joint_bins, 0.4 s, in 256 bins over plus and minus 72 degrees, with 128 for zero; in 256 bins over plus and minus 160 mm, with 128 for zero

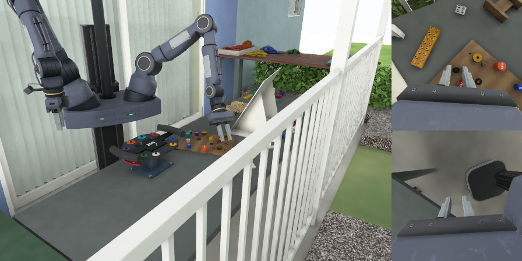R joints -13 12 -22 130 -25 38 117, 321 -261 159, 0 0 -100, -96 28 0, 27. L joints 45 42 11 109 -23 -8 -27, 493 394 34, 57 -5 -82, -10 -100 0, 26. Torso joints 536. Base. Camera 1523 -305 597, -81 43 -39, 47 88 0

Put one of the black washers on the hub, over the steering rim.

128 128 128 128 128 128 128 62 128 130 128 127 128 127 128 61 128 128 128 128
